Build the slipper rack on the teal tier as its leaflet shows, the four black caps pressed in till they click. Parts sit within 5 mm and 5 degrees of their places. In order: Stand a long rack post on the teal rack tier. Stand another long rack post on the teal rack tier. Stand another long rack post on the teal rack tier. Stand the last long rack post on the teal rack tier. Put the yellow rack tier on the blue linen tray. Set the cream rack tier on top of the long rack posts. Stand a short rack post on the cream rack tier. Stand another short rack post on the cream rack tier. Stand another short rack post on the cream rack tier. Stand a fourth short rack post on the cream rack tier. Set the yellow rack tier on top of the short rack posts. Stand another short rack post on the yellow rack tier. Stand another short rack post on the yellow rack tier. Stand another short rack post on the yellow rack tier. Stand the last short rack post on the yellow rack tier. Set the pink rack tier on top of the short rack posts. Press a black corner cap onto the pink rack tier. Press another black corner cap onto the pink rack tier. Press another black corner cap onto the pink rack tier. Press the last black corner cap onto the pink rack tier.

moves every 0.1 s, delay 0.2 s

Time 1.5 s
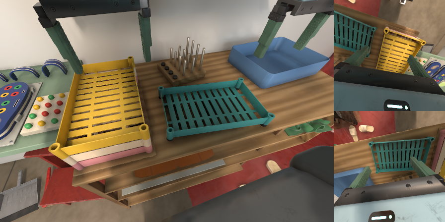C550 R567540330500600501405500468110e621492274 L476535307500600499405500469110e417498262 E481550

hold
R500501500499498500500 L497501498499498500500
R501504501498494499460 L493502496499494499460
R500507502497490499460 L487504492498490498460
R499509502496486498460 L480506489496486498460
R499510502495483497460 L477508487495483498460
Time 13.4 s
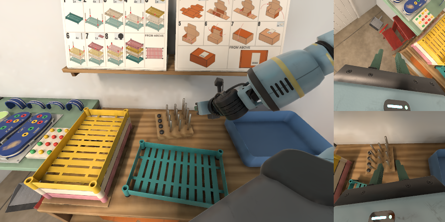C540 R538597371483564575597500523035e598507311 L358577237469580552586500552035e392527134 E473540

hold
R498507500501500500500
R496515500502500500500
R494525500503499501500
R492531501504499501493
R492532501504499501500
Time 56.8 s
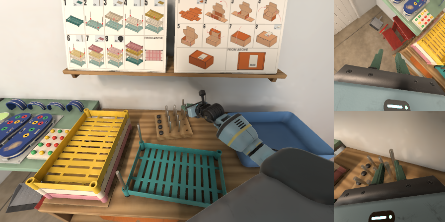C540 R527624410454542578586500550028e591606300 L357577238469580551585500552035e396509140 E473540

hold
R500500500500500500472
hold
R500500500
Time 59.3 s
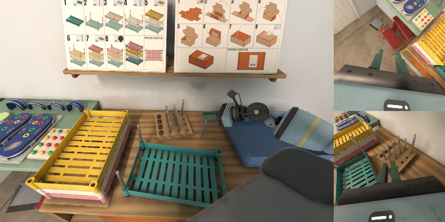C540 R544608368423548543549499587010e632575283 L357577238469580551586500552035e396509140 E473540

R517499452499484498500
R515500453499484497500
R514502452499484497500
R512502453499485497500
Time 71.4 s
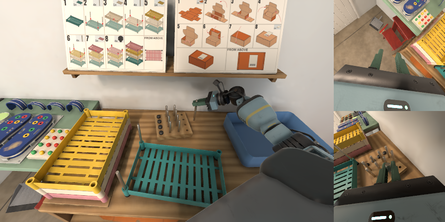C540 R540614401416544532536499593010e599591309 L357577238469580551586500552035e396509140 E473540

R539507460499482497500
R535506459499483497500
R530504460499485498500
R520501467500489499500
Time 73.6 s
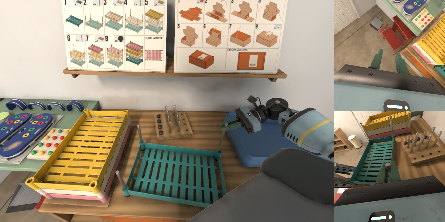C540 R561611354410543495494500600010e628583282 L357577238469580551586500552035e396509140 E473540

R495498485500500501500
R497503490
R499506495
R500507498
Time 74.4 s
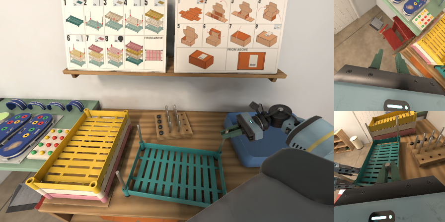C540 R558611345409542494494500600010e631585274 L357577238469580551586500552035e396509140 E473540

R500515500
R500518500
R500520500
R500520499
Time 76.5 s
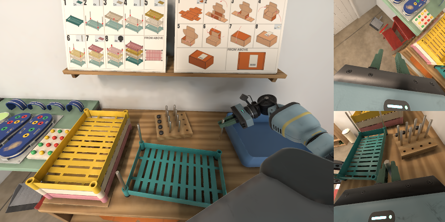C540 R564621369414551495495501600010e619585295 L357577238469580551585500552035e396509140 E473540

hold
hold
hold
hold
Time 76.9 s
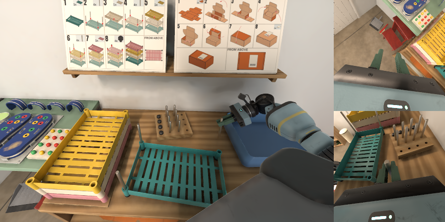C540 R564621371414551497497501600010e618586296 L357577238469580551586500552035e396509140 E473540

hold
R501497492500499501500
R501494483500498502500
R499491476500497504500
R497488473500498505500
R495487474500499505500
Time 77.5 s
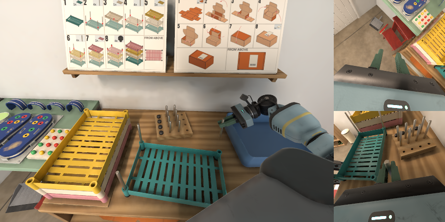C540 R564620367413550496495500600010e620585294 L357577238469580551586500552035e396509140 E473540

R494486475499499505500
R494487477499500504500
R494489478500500503500
R494491479
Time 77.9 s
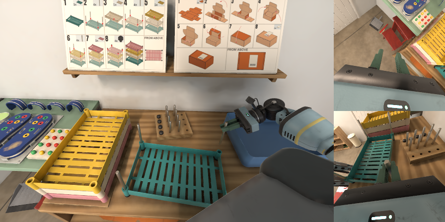C540 R562614356410544494493500600010e627582285 L357577238469580551586500552035e396509140 E473540

R495493480
R496498485
R497503490
R498506495
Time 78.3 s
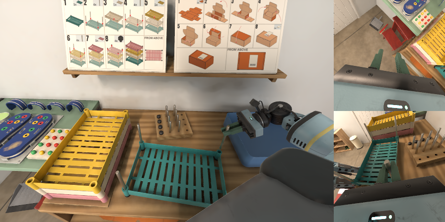C540 R559610347409542494493500600010e631582277 L357577238469580551586500552035e396509140 E473540

R499506498
R500504500
hold
hold
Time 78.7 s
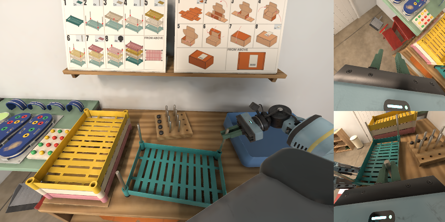C540 R558612345409542494493500600010e632583275 L357577238469580551586500552035e396509140 E473540

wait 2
R500501500
R499503500
R499505500
R500507500
R500509499
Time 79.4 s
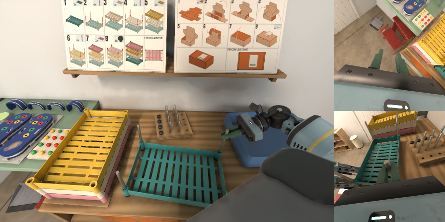C540 R558613345409542494493500600010e631583275 L357577238469580551586500552035e396509140 E473540

R501509500
R501508500
R500506500
R500505500
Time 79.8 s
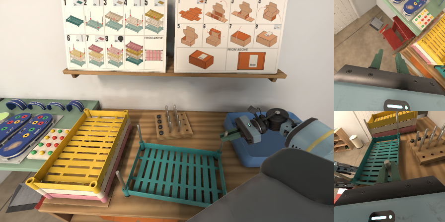C540 R558617345409542494493500600010e631585275 L357577238469580551586500552035e396509140 E473540

hold
hold
hold
R500500500499500500518
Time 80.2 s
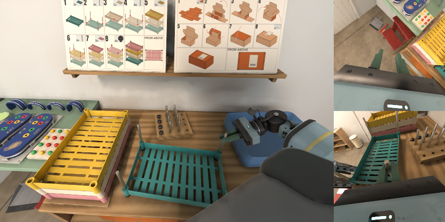C540 R558619345409542494493500600010e630586275 L357577238469580551586500552035e396509140 E473540

hold
hold
hold
R505498500
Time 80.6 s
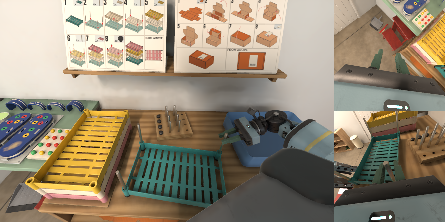C540 R558619345409542494493501600028e630586275 L357577238469580551586500552035e396509140 E473540

R514494501
R521491502
R523489503
R517489507500501499496
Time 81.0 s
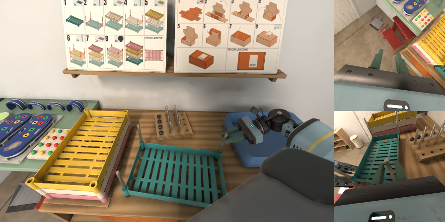C540 R561617345409542494493501600028e631585274 L357577238469580551586500552035e396509140 E473540

R508490514500503498500
R496490521500505498500
R486490527500506497500
R477489530500508495500
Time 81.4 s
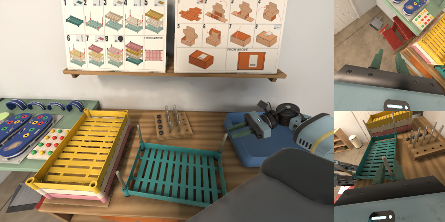C540 R568612349410543496496501600024e632582275 L357577238469580551586500552035e396509140 E473540

R470488531500509493500
R464487528500510492500
R462487524500511491500
R460487520499512490500e489491523
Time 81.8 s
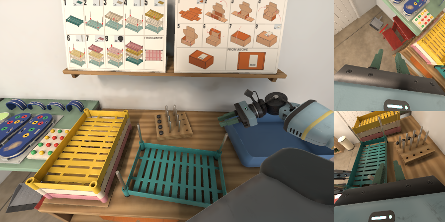C540 R557607362414550506508501600024e630576284 L357577238469580551585500552035e396509140 E473540

R457484517498513489500e481507524
R454483513498513488500e473517527
R454483509497513488500e469514530
R456483506496513489500e466509531
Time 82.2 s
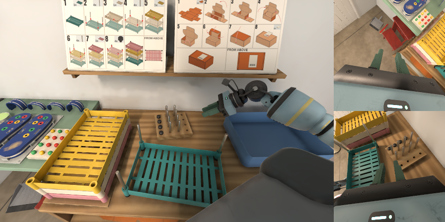C540 R539601370425563519526501597024e625573295 L357577238469580551585500552035e395509140 E473540

R459484504496513489500
R460486502496513489500
R460486499496512490500
R460487497495512491500
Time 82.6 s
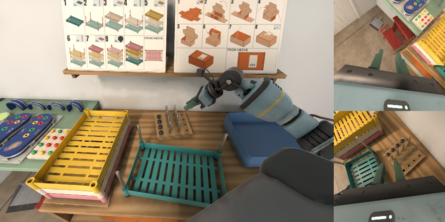C540 R521594373441576528543501590024e610578308 L357577238469580551585500552035e395509140 E473540

R459488495495513491500
R456489493494514491500
R454490491494515492500
R453492489494516493500
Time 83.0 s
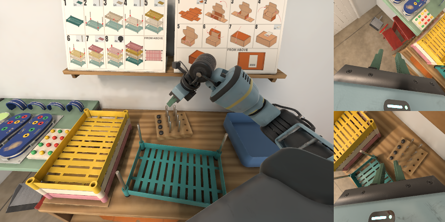C540 R503589371458585531559500580024e590578321 L357577238469580551585500552035e395509140 E473540

R452495487494517494500
R453499485495518495500e446486506
R455504485497518497500e454483503
R458508485498518498500e459484501
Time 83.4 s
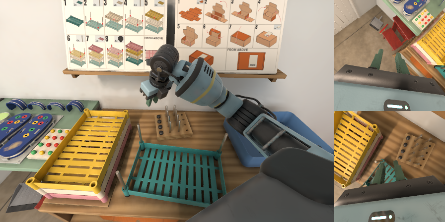C540 R482586366475592530577500563024e564574328 L357577238469580551585500552035e395509140 E473540

R460512485499519499500e460492496
R463516485501519501500e463497493
R465518486503518502500e468496492
R468522487504518501500e469496491
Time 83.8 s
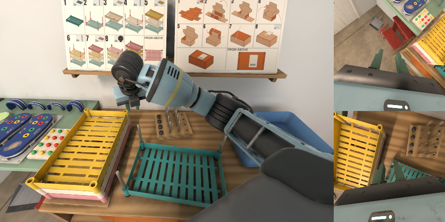C540 R464590360486593533592500540024e544568328 L357577238469580551585500552035e396509140 E473540

R470525487505518501500e468501488
R473527487506517501500e469501487
R475530488507517501500e470502485
R479530490507515501500e473501485
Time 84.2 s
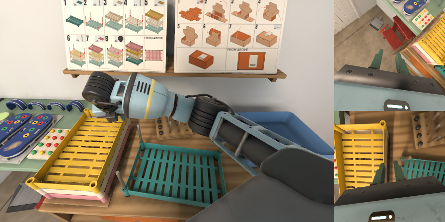C540 R452599355494591541599499517024e530567324 L357577238469580551585500552035e396509140 E473540

R487526493505510500500e481501489
R494518497503505500500e490502493
R498510499
R499503499
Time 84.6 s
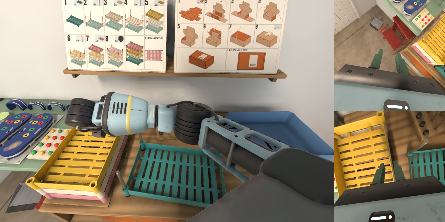C540 R443612351503587550600499495024e519567318 L357577238469580551585500552035e396509140 E473540

hold
hold
R500507500
R500516500500501501500
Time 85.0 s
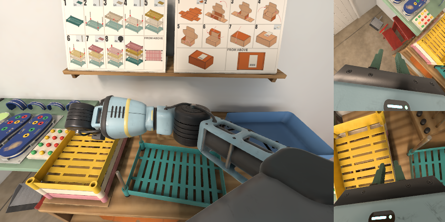C540 R442614350503587550600500494024e517568317 L357577238469580551585500552035e395509140 E473540

R500523499
R500524499
R500522499
R500517499
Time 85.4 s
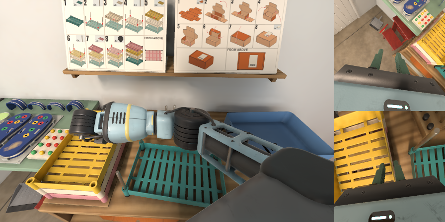C540 R442621350503587550600500493024e517571316 L357577238469580551586500552035e395509140 E473540

R500510499
R500503500
hold
R500500500500500500476
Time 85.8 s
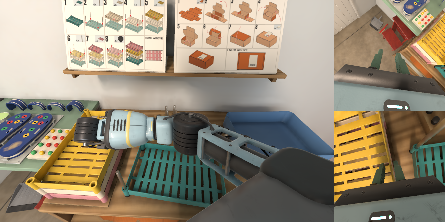C540 R442627350503587550600500493024e517574315 L357577238469580551586500552035e395509140 E473540

hold
hold
hold
hold
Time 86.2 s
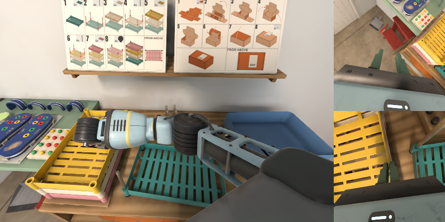C540 R442627350503587550600500493003e517574315 L357577238469580551586500552035e395509140 E473540

hold
R500495500
R500490500500500499500
R499484500
R500480500
R505472502500500502500
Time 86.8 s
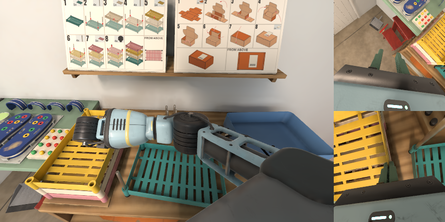C540 R443625350504587550600499493003e517573315 L357577238469580551586500552035e396509140 E473540

R511466505
R520464509
R528466511
R533469512500500501500
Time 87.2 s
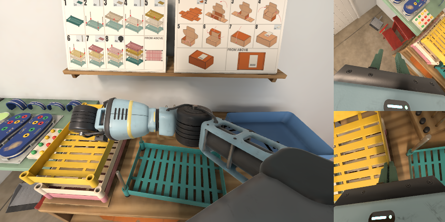C540 R445614351504587550600499494003e520569318 L357577238469580551586500552035e396509140 E473540

R535473511e535485518
R537478511500499500500e538482517
R540481510e540486514
R545484509500499501500e546492512
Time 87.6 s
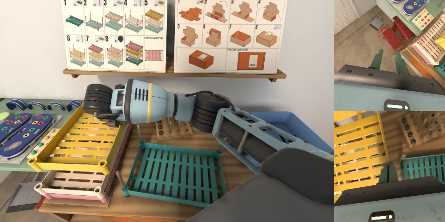C540 R458601355503587550600500494003e533563326 L357577238469580551586500552035e396509140 E473540

R550485508500498501500
R553488507499498501500
R555490506499498501500
R555494505500497501500
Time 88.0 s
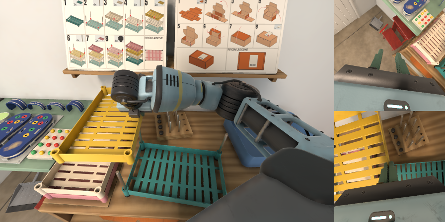C540 R478594359502587550600499497003e553558331 L357577238469580551586500552035e396509140 E473540

R555496505500497500500
R556496504500498501500
R556497503500498501500
R555499503500497501500
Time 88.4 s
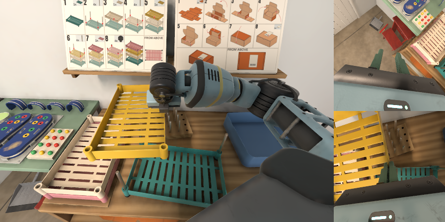C540 R501591361499587550600499502003e577557330 L357577238469580551586500552035e396509140 E473540

R555499503500497500500
R556498503499497501500
R556498503499497501500
R556498502500498501500
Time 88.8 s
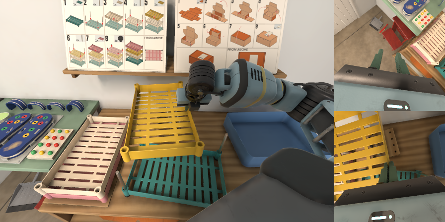C540 R525590363497587550600499507003e602556321 L357577238469580551586500552035e396509140 E473540

R555499502500498501500
R555498503500498501500
R555499503500498501500
R556501503500498501500
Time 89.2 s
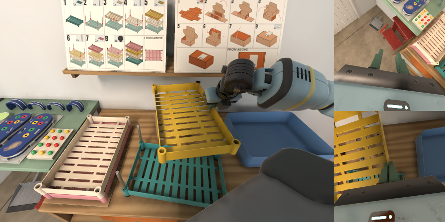C540 R550590364494587549599500512003e623551305 L357577238469580551586500552035e396509140 E473540

R556502503500498501500
R555504502
R555505502500499501500e514487465
R555508502e512491467
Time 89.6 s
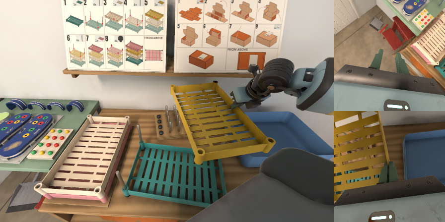C540 R574590365492587549599500517003e635544286 L357577238469580551586500552035e396509140 E473540

R554510503500499501500
R551513502
R547514502500499500500
R542514502
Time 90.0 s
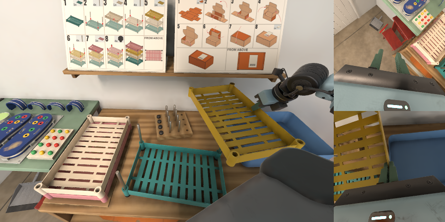C540 R598594366490587549598500519003e640539272 L357577238469580551586500552035e395509140 E473540

R539515501
R537517501e501502496
R537518501e501506498
R538522501500500501500
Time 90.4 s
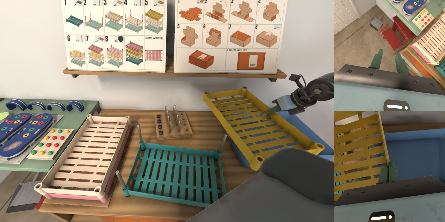C540 R617600367490587549598499521003e642537267 L357577238469580551586500552035e396509140 E473540

R539526501
R536531501499500501500
R530532501
R520529500
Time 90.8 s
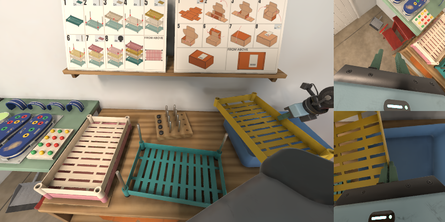C540 R634610367490587549598499521003e642539267 L357577238469580551586500552035e396509140 E473540

R511522500
R503511499
R500503499
hold
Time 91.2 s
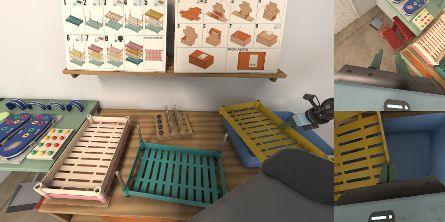C540 R643623368490587549598500521003e641542271 L357577238469580551586500552035e396509140 E473540

hold
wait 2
R498498499
hold
hold
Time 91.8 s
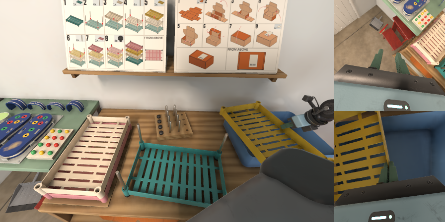C540 R643624368490587548598500521003e641543272 L357577238469580551586500552035e396509140 E473540

R499499500500499502500
hold
R500499500500500501500
hold
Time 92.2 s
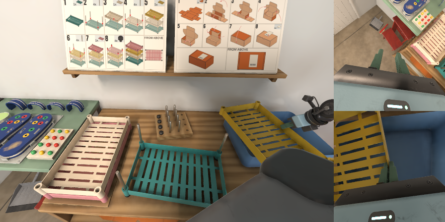C540 R643624368489587548598500522003e641543272 L357577238469580551586500552035e396509140 E473540

R499499499
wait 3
R500500500
R499502500
R499504500
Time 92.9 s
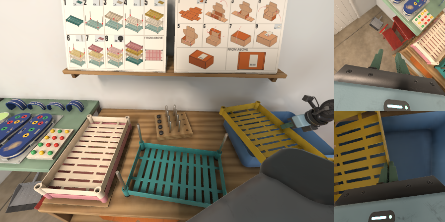C540 R643624368489587549598500521003e641543272 L357577238469580551586500552035e396509140 E473540

R499505499
R500505499
R500504499
R499504499
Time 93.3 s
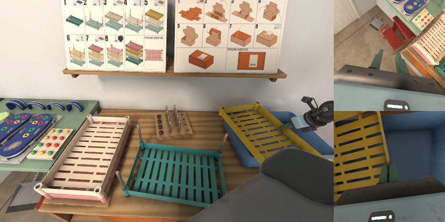C540 R643626368490587549598500521003e641543272 L357577238469580551586500552035e396509140 E473540

R499504500
R499504500
R500504499
R500504499
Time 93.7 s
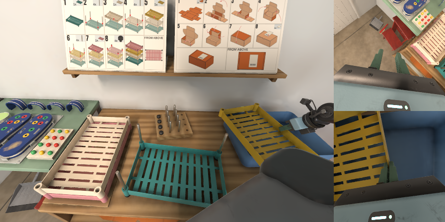C540 R643628368490587549598500521003e640544273 L357577238469580551586500552035e396509140 E473540

R500505499499500500500
R500506500
R500499500499500501500
hold
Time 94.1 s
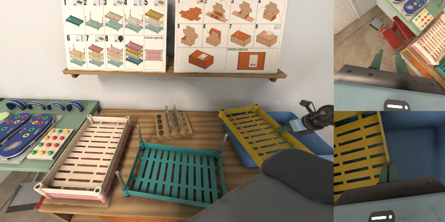C540 R643629368489586550598500521003e640544274 L357577238469580551586500552035e396509140 E473540

R500500500499500500500
R499500499
hold
hold
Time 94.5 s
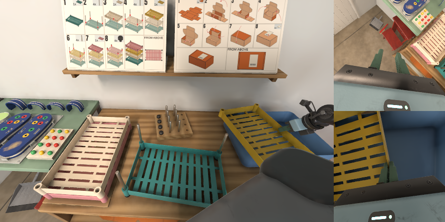C540 R643629368489586549598500521003e640544274 L357577238469580551586500552035e396509140 E473540

R500500500499500500521
R500500500499500499500
hold
hold
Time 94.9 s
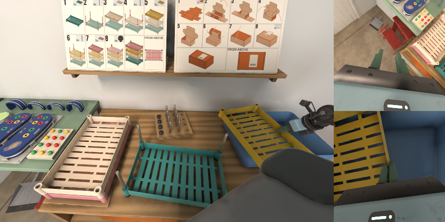C540 R643629368489586549598500521003e640544274 L357577238469580551586500552035e396509140 E473540

hold
R500491500
R500480500
R500473500
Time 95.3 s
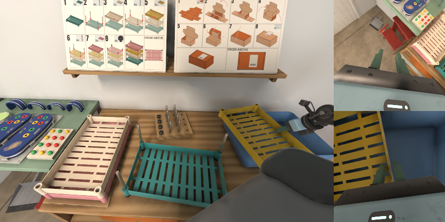C540 R643629368490587549598500521024e640544274 L357577238469580551586500552035e396509140 E473540

R499472500
R493477500
R484484499
R470491498499501500500
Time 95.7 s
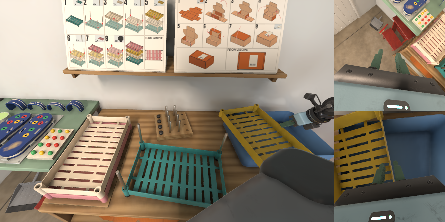C540 R643619368490587549598499521024e641541270 L357577238469580551585500552035e396509140 E473540

R457495497e500495498
R449498496500502500500e499497502
R445500495500502500500e498498506
R444502495499502500500e498502509
